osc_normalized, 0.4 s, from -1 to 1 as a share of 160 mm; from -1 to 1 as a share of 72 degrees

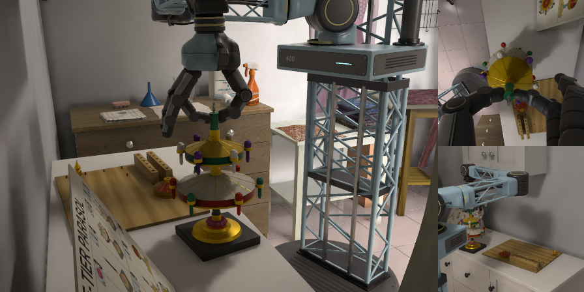R 695 217 1070, 0 1 -100, 90 -43 0, 11, tips 0 -22 158, 30 96 176, 0 13 160, -30 94 176. Base. Camera 1204 899 1283, -58 -76 -30, -79 61 -2

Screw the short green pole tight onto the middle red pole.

[-0.004, -0.003, -0.005, 0.003, 0.001, -0.470, 1.00, 0.000, 0.000, 0.000, 0.000, 0.000, 0.000, 0.000, 0.000, 0.000, 0.000, 0.000, 0.000, 0.000, 0.000, 0.000]
